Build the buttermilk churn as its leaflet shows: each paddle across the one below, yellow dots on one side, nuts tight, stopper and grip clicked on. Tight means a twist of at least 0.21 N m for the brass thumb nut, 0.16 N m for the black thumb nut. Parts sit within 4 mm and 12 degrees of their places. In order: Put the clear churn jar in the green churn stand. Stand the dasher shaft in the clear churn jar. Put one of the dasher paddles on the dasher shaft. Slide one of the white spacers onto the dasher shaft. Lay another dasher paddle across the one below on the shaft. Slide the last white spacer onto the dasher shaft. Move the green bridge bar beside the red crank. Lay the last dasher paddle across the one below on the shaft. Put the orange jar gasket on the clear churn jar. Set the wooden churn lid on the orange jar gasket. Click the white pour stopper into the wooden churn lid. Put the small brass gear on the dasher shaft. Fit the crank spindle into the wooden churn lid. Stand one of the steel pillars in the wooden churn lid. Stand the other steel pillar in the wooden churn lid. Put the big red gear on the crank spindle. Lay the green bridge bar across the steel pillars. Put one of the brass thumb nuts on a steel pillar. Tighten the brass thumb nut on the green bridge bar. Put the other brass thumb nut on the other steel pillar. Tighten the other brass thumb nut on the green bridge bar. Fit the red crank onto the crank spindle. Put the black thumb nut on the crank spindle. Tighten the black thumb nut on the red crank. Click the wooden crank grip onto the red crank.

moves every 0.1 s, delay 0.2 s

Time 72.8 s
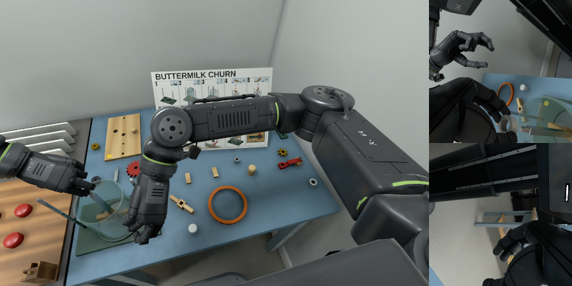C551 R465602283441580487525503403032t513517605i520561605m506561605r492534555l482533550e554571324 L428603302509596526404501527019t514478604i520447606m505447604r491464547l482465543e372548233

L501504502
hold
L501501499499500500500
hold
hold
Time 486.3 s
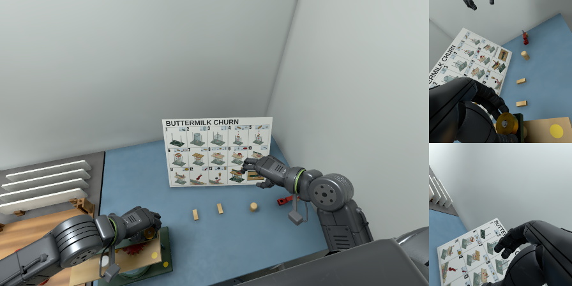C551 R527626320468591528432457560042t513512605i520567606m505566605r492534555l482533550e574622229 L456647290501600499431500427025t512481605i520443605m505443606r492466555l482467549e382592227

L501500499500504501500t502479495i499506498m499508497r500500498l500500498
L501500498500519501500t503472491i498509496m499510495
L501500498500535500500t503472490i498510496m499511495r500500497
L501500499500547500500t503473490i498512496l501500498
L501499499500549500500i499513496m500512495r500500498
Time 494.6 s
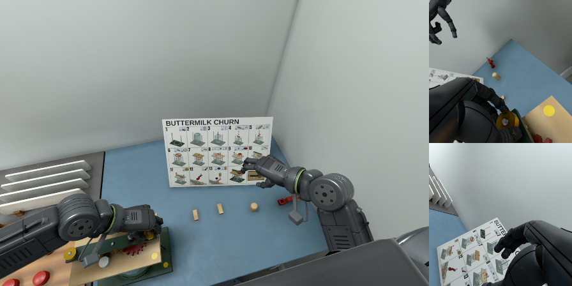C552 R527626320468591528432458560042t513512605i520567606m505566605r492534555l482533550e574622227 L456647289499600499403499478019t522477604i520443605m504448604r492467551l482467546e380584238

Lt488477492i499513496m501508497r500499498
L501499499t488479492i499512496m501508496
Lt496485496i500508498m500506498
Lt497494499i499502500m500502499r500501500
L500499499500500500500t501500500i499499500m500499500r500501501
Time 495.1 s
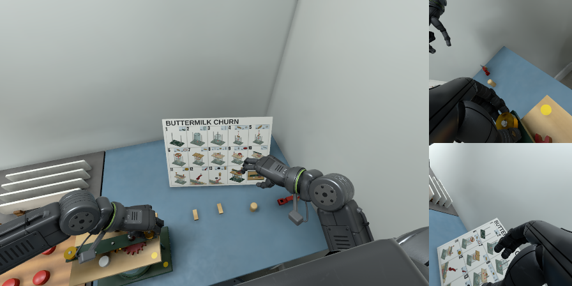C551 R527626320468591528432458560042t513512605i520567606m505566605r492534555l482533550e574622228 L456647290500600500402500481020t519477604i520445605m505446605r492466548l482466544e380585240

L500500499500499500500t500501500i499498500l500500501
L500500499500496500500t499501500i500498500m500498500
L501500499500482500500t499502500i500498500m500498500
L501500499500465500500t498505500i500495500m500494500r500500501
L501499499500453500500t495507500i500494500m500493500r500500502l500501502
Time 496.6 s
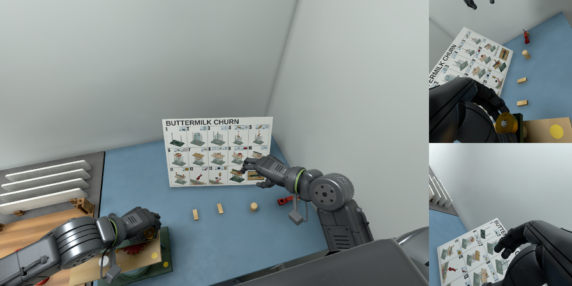C551 R527626320468591528432458560042t513512605i520567606m505566605r492534555l482533550e574622229 L456647290500600500428500431021t513478604i520445605m505446605r492467553l483467548e381588231

L501499499499549500500t501470487m500512494r500500498l500500498
L502499498500536500500t498472488i498516494m500511495r500500498l500500498
Lt494473490i498517495m500509497r500500498
L502499496500508500500t491474490i499517495m500507497r500500498l500499498
hold
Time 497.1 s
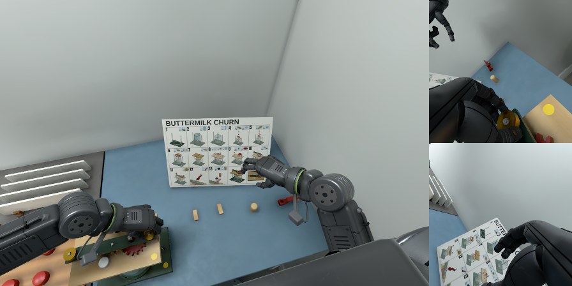C552 R527626320468591528432458560042t513512605i520567606m505566605r492534555l482533550e574622227 L456647289500600500402500479019t522477604i519443605m505448604r492467550l483467545e380583239

Lt489476491i499516495r499499499
Lt489478492i498514496m501506497l500499499
L502499497500498500500t495489497i499507498m501503499
L501499497500493500500t501500500i501500500m500501500r501501500l500501500
L501499497500489500500t501501500i500499500m500499500l500501501
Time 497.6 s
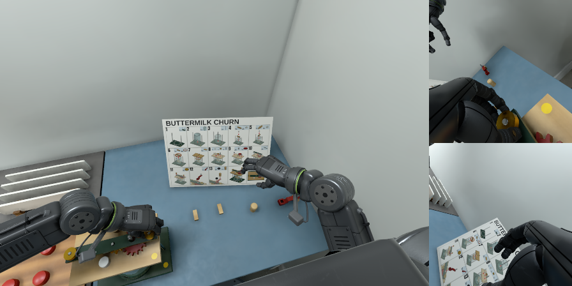C551 R527626320468591528432458560042t513512605i520567606m505566605r492534555l482533550e574622227 L456647289500600499402500481019t520477604i521443606m503448604r491466548l482466543e380583240

L501499497500486500500t500501500i500498500m500498500
L501499498500485500500t500501500i499498500m500498500
L501499498500485500500t500502500i500497500m500497500
L501499498500487500500t497508500i500493500m501490500r500500502l500500501
L501500499t494507500i500495500m501488500r499499504l500500503
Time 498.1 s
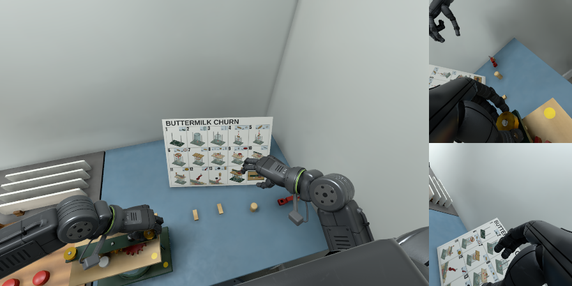C551 R527626320468591528432458560042t513512605i520567606m505566605r492534555l482533550e574622228 L456647289500600499407500463025t521480604i521440606m503445605r493467548l482467544e379584237

Lt493505500m502490500r499500504l500501503
L501500500501499500500t495501500m502497500l501501502
Lt497500500m501501500r500500502l501501502
hold
Lr500500502e501503497
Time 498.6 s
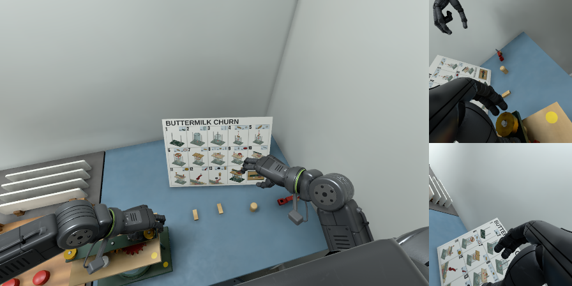C551 R527626320468591528432458560042t513512605i520567606m505566605r492534555l482533550e574622228 L456647289500600499410500457039t514486604i521435606m505434605r492467553l482468548e379584236

Ll500500501e505511491
Lr500500501e509521484
Lr500499501e514529478
Ll500499501e518533475
Le523536474
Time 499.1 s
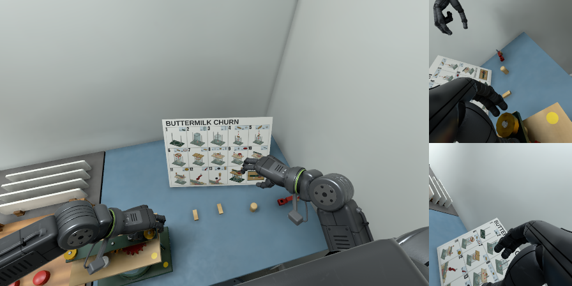C551 R527626320468591528432458560042t513512605i520567606m505566605r492534555l482533550e574622228 L456647289500600499410500457039t513486604i521435606m505435605r492467555l482468549e382590232

Le527538473
L500500499e533540473
Le540541474
Le548542475
Le555542478
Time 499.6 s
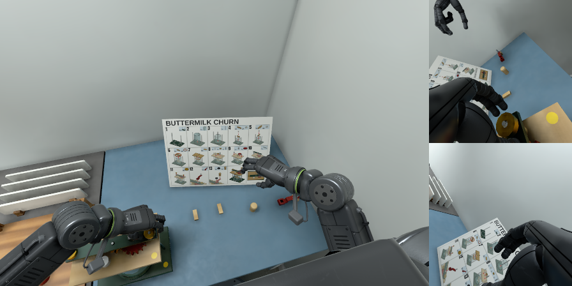C551 R527626320468591528432458560042t513512605i520567606m505566605r492534555l482533550e574622228 L456647289501600500410500457039t513486604i521435606m505435605r492466555l482467550e393606221

Le552535483
L500500499
hold
L500499500500500501500
hold
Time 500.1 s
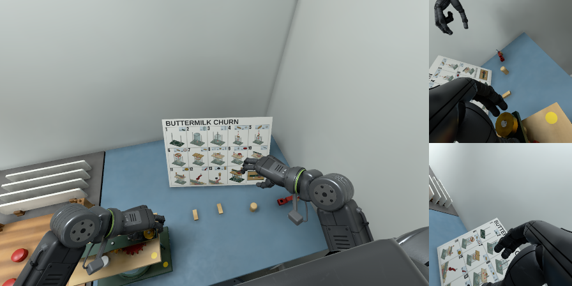C551 R527626320468591528432457560042t513512605i520567606m505566605r492534555l482533550e574622228 L456647289500600500410500457039t513486604i521435606m505435605r492466555l482467550e409618214

hold
hold
L501484499e489494506
L497470498500499500500i499501499e474484510
L482466495500492500500t499499500m500501500e455468501
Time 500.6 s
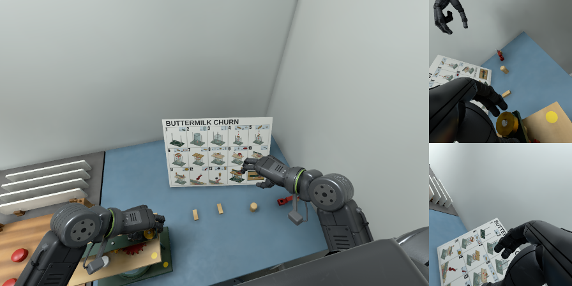C551 R527626320468591528432458560042t513512605i520567606m505566605r492534555l482533550e574622228 L456646289500600499410500457039t513486604i521435606m505435605r492466555l482467550e409618215

L463475490500484500500e446453483
L447486486500476500500e451446462
L438493482500473499500e465447450
L435498481500471500500e481453444
L434502481500471500500e495463445
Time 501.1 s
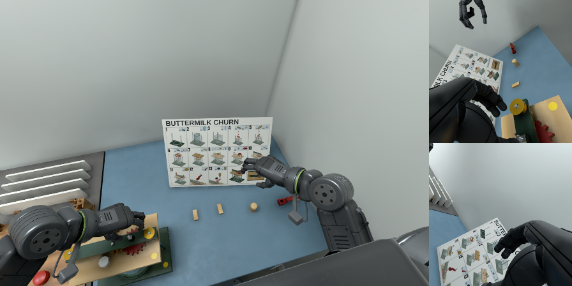C551 R527626320468591528432458560042t513512605i520567606m505566605r492534555l482533550e574622228 L444637286500600499419500441037t512486604i520436605m505436605r492466555l482467550e394605211

L435506483501471501500
L437510483500472501500e521492454
L445511485500475501500e525502464
L456511487499480501500
L472507491500487502500
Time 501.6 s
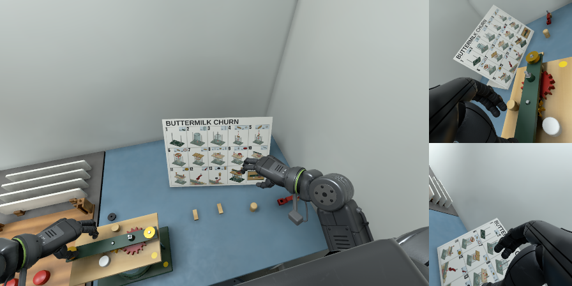C551 R527626320468591528432457560042t513512605i520567606m505566605r492534555l482533550e574622229 L417638280501600500450501414037t512485604i520436605m505436605r492466555l482467550e392591190

hold
hold
hold
hold
hold
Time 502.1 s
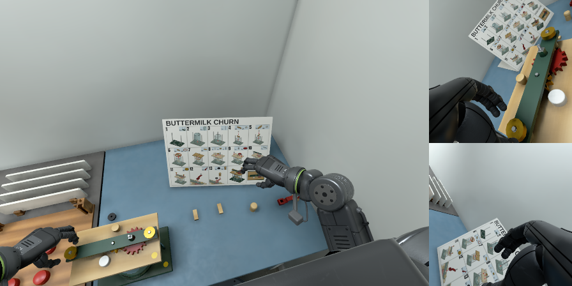C551 R527626320468591528432458560042t513512605i520567606m505566605r492534555l482533550e574622229 L408640277500600500463500407037t512485604i520436605m505436605r492466555l482467550e398592183

hold
L501500501
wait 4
L500506500500500499500
L500513500
L500517500
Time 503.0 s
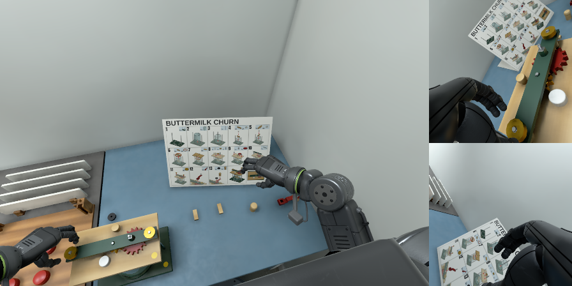C551 R527626320468591528432458560042t513512605i520567606m505566605r492534555l482533550e574622228 L408640278500600500463500407037t512485604i520436605m505436605r492466555l482467550e398592183

L501516500500501500500t500497500i500501500m500502500
L501511500500506500500t500492500i500507500m500508500
L501505500500511500500t500489500i500511500m500511500
L500501500500510500500t500497500i500501501m500501500
L500500500500507500500t501488497i500502499m500502498r500500499l500500499
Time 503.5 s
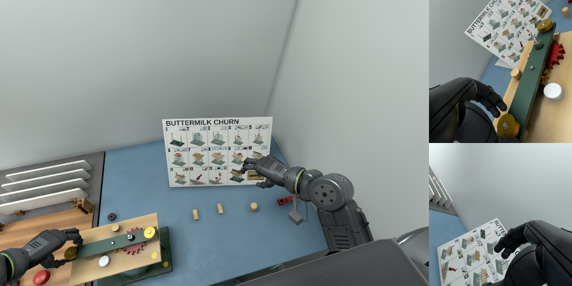C551 R527626320468591528432458560042t513512605i520567606m505566605r492534555l482533550e574622229 L408646278501600500460500408029t512482605i520440605m505440605r492466555l482467550e397593184

Lt502476491i499507497m500507496r500500497l500500498
L501500501500505500500t503469487i499513496m500512495
L502500501500518500500l501500498
L502499502500535500500t502469487i498514496m499515495r500500498l501500498e474485525
L502499502499547500500t501470487r500500498
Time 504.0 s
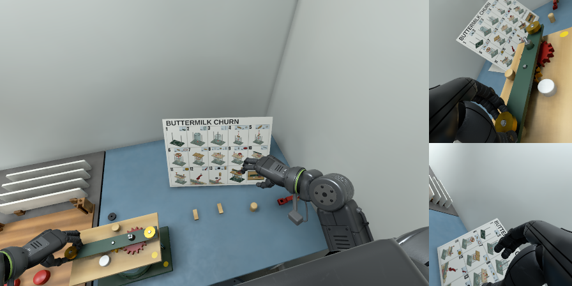C551 R527626320468591528432457559042t513512605i520567606m505566605r492534555l482533550e574622229 L408647278501600500451500413021t514477604i520443604m505443604r492466553l482467548e394590187

L502499502500550500500m500513495r500500498l500500498
L501499500500537500500t496469486r500500498l500500498
hold
L502499499t490470487m500509497r500500498l500500498
hold
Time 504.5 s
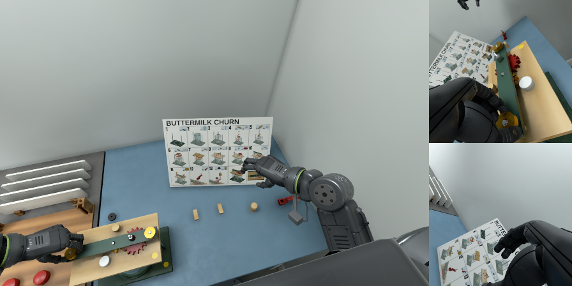C551 R527626320468591528432458560042t513512605i520567606m505566605r492534555l482533550e575622228 L408647277500600500411500453018t522476604i519444605m504447603r492466550l482467545e384585198

Lt489471487m501509496r500499498l500499499
Lt488472488l500499499
Lt496486496i500507498m501505498
Lt501500500i500501500m499501500r500501501l500501500
L502500500500500500500t501501500i500499500m499500500r500501501
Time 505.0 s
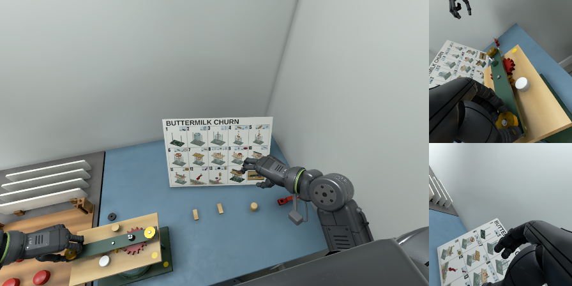C551 R527626320468591528432458560042t513512605i520567606m505566605r492534555l482533550e574622229 L408647278500600500410500456019t521476604i519443605m505446604r492466548l482466544e384585199

L502500499500499500500t500501500i500498500m499499500
L501500499500489500500t499501500i500497500m500498500
L501499499500473500500t499501499i500497500m500497500
L501499499500458500500t496506500i500495501m501493501r500500503l500500502e520506468
L501499499500450500500t493506500m501493501l500500503
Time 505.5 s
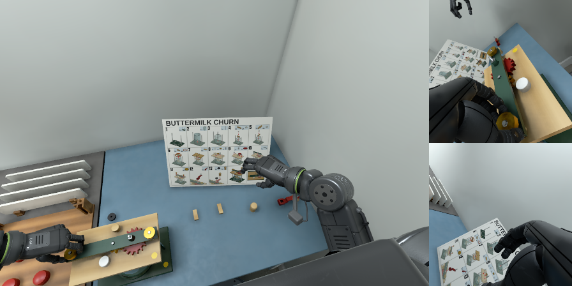C551 R527626320468591528432458560042t513512605i520567606m505566605r492534555l482533550e574622228 L408647278500600499413500451025t522480604i519441605m503445604r492467549l482467544e385585196

L501499499501456500500t491496501i501504501m502503501r499500506l500500506
Lt494495500m501504500
Lt497494500i501507499m501505500
Lt500498500i500503499m500501500
L500500501500501501500t501486497i499507498m500507498r500499499l501500499
